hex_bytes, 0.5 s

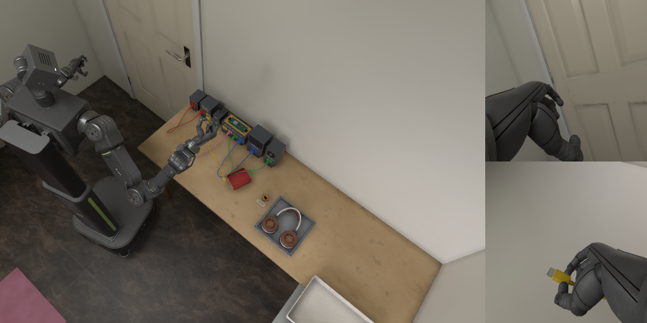R -52 1091 770, 7 -45 89, 100 0 -8, 4, tips 14 27 90, 15 49 91, 5 38 52, -9 37 47, -18 36 43. L -750 1494 1355, 48 75 46, 6 50 -87, 35, tips 13 -7 93, 13 -72 94, 5 -37 63, -8 -34 55, -18 -33 50. Base. Camera 1700, 6 88 47, 100 -7 0

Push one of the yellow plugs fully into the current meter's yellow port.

8027F9802800800800FFF8008008008008008008008008008008008008008008007FC7FE80280080080093480080080080080080080080080080080080080080080083594D809
